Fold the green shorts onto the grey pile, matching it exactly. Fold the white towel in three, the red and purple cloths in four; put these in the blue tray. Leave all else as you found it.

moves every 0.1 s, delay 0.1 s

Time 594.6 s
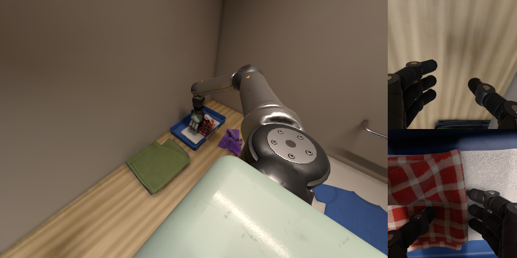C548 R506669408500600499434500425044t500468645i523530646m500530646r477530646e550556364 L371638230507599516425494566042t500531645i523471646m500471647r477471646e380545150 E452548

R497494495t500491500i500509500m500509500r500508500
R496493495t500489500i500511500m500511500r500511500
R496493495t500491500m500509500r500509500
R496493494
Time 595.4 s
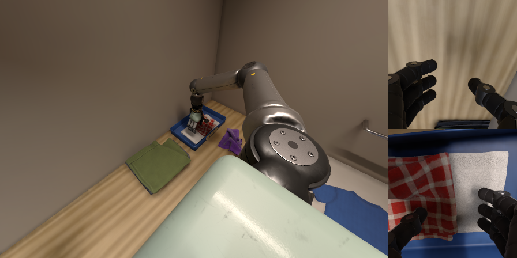C548 R504660405500600501434500425069t500456645i523542646m500543646r477543646e554552363 L371638230507599516425495566042t500531645i523471646m500471647r477471646e380545150 E452548

R506472496500497501500
R513474497501498501500
R520475497502498502500
R524476498502498503500
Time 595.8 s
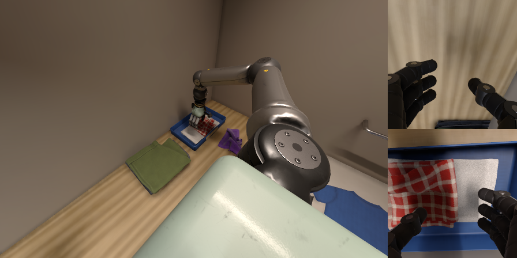C548 R509649404498600502437501422069t500456645i523542646m500543646r477543646e565549360 L371638230507599516425495566042t500531645i523471646m500471647r477471646e380545150 E452548

R524477498502498503500
R523477499503497503500
R522479499
R514486498501499501500
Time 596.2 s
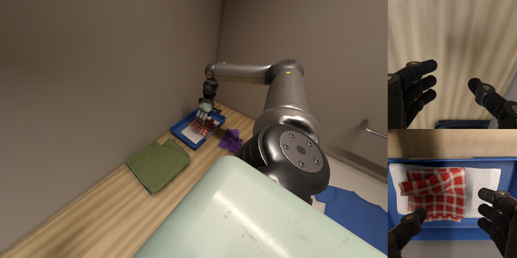C548 R519639404494600506440501420069t500456645i523542646m500543646r477543646e577549354 L371638230507599516425494566042t500531645i523471646m500471647r477471646e379545150 E452548

hold
hold
hold
hold
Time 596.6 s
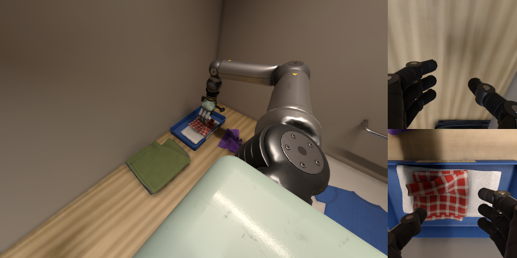C548 R520638404493600506440501420069t500456645i523542646m500543646r477543646e579549353 L371638230507599516425495566042t500531645i523471646m500471647r477471646e380545150 E452548

hold
R501508510493501503500
R501516522487502507500
R500519527485503508500
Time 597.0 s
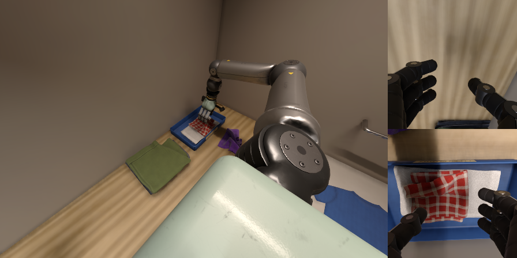C548 R520642408489599496439490421069t500456645i523542646m500543646r477543646e573549357 L371638230507599516425494566042t500531645i523471646m500471647r477471646e379545151 E452548

R500519526485503507500e446501521
R501515521488503506500e445505517 Le500500501
R501507517491502505500
R503510511492502505500
